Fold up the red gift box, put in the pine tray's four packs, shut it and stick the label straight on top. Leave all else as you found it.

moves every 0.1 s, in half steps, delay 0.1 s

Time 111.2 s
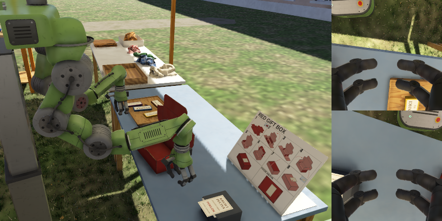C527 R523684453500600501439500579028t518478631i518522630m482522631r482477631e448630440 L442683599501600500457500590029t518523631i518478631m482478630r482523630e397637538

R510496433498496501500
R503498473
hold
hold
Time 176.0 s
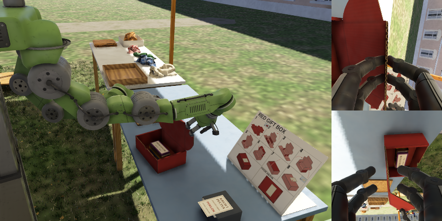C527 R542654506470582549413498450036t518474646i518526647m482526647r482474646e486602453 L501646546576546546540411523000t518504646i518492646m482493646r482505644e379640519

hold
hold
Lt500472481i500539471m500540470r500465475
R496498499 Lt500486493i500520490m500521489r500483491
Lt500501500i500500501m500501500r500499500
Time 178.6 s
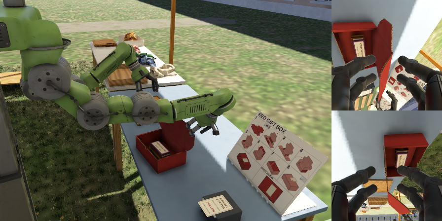C527 R542654506470582549413498450036t518474646i518526647m482526647r482474646e486602453 L488638574551585485576463554037t518526646i518473647m482474646r482527647e399616541

L519554553465510521500
Re505500502 L518548545470510517500e565434581
Re505498502 L517544541474508516500e564442579
Re505494502 L512530528483504512500e548468557
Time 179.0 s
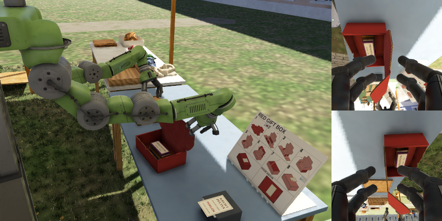C527 R542653506471582549413499450036t518474646i518526647m482526647r482474646e486603453 L492649585535584458585491552037t518526646i518473647m482474646r482527647e413603559

hold
hold
L496498495502500499500
hold
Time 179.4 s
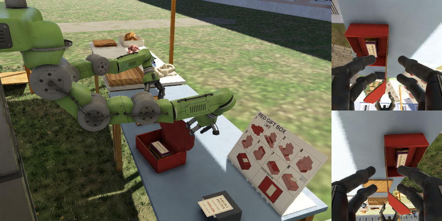C527 R542654507470582549413498450036t518474646i518526647m482526647r482474646e486602453 L494653589529582451586500551037t518526646i518473647m482474646r482527647e419599566

hold
hold
hold
hold
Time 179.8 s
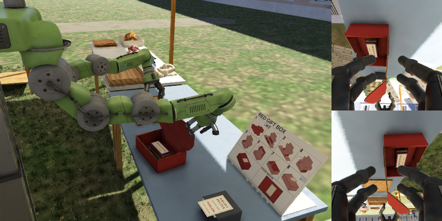C527 R542653506470582549413498450036t518474646i518526647m482526647r482474646e486602453 L494653589529582451586500551037t518526646i518473647m482474646r482527647e419599566

L496498495
hold
R497498499
hold
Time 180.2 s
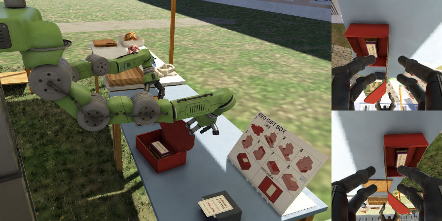C527 R542653506470582549413498450036t518474646i518526647m482526647r482474646e486602453 L494653588529582451586500551037t518526646i518473647m482474646r482527647e419599566

L499500498
R494504502 L501504496
R491516510501498497500e501500504 L504516486499498498500e502522495
R485530518 L507530478501498497500
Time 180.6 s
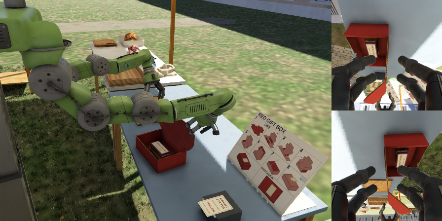C527 R542654507470582549413499450036t518474646i518526647m482526647r482474646e486602453 L494654588529582451586500551037t518526646i518473647m482474646r482527647e419599566

R485536522502498495500 L510538473
R485538524502498495500t500504500i500496500m500496500r500503500 L512538474501498497500t500496500i500504500m500503500r500496500
R485536524502498495500t500505500i500495500m500494500r500504500 L512538474501498496500t500495500i500505500m500504500r500495500
R486532520i500495500r500504500 L509534478i500505500
